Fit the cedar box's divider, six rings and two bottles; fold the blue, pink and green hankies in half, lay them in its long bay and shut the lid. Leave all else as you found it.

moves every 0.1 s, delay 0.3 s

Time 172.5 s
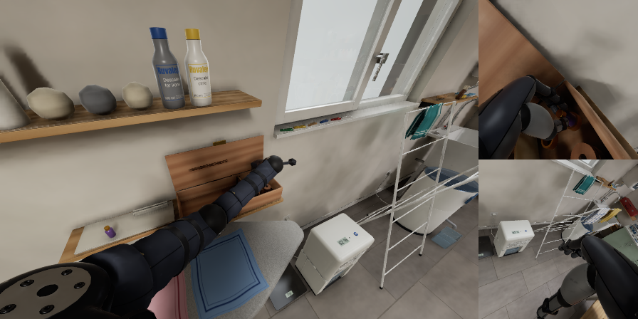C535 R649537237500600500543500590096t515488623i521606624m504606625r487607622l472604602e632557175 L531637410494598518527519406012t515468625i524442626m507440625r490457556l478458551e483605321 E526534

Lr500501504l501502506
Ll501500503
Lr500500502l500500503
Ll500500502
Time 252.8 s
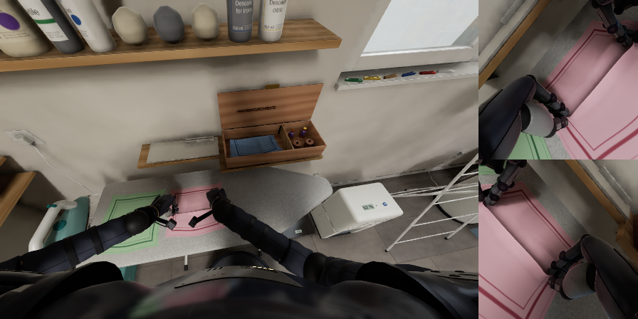C555 R477680313499600501457499590000t515535624i524547624m506547625r490543557l478541552e558635250 L432679307500600500482500402000t514465625i524453625m507452626r490458557l478459552e375593235 E500554

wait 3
R500498501t501509497i498495498m499497498 L500499500t501486496i498505498m499506497r500499499e498497504
R500496501r500500499l500501499 L500496500l500499499e497495504
R500492500m500496498 L499493501
R500489500t501509498 L500490500t502486496r500499499
R501488500m500498499r500501499e501499505 L501487500
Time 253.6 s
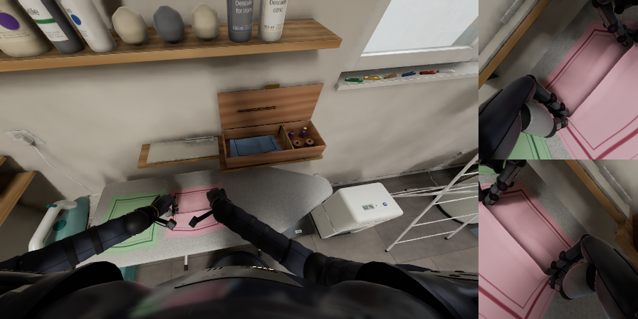C555 R477679313500600501457499590000t515535624i524547624m506547625r490543557l478541552e558634250 L432679307500600500482500402000t514465625i524453625m506453626r490458557l478459552e375593236 E500554

R501485501 L501485500
R502483502 L502483501
R503481502 L503481502501501500500
R504479502501500500500 L504479503502501500500
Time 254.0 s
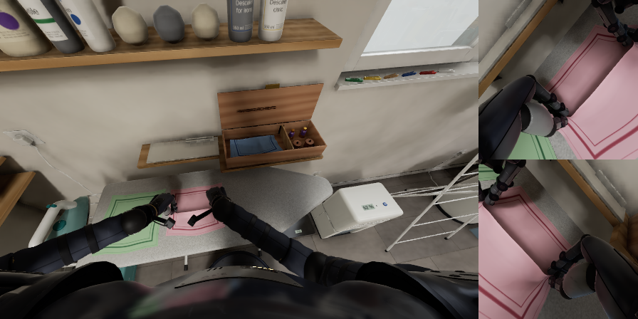C555 R477674313499600501457499590000t515536624i524548625m506545624r490543556l478542551e558634251 L432674307500600500482500402000t514464625i523453625m506452626r490457556l478458551e373589237 E500554

R506478503502500501500 L505477503502500500500
R507477504502500501500 L507477504502500499500
R509478505502500501500 L509478505502500499500
R511479505502500501500 L511479505502500500500
